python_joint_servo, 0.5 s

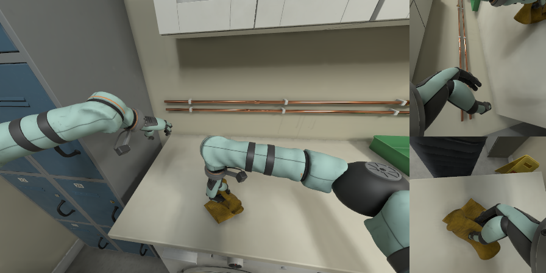R joints 99 19 -75 83 123 -108 -12, 456 45 56, 40 -48 -79, -50 61 -62, 8, tips 12 28 105, 19 49 105, 3 50 105. L joints 73 94 -44 123 90 -67 19, 524 297 225, 47 34 -81, -67 74 -8, 39, tips 12 -13 105, 18 -65 105, 3 -65 106. Torso joints 214. Base. Head 15 24. Camera 167 25 481, 81 23 -54, 25 -97 -4
right.servo_j([1.719, 0.340, -1.308, 1.450, 2.151, -1.881, -0.203])
right.gripper.move(0.008)
right.move_thumb(0.012, 0.028, 0.105)
right.move_index(0.019, 0.049, 0.105)
right.move_middle(0.003, 0.050, 0.105)
left.servo_j([1.268, 1.645, -0.769, 2.145, 1.576, -1.163, 0.323])
left.gripper.move(0.039)
left.move_thumb(0.012, -0.013, 0.105)
left.move_index(0.018, -0.065, 0.105)
left.move_middle(0.003, -0.065, 0.106)
torso.move(0.214)
base.move(0.000, 0.000, 0.000)
head.move(0.260, 0.419)

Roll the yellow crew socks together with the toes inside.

right.servo_j([1.853, 0.152, -1.491, 1.399, 2.117, -1.981, -0.015])
right.gripper.move(0.000)
right.move_thumb(0.014, 0.044, 0.100)
right.move_index(0.018, 0.041, 0.102)
right.move_middle(0.004, 0.045, 0.103)
left.servo_j([1.267, 1.645, -0.769, 2.145, 1.576, -1.162, 0.322])
left.move_thumb(0.013, -0.013, 0.105)
left.move_index(0.018, -0.064, 0.105)
left.move_middle(0.003, -0.065, 0.105)
head.move(0.260, 0.421)
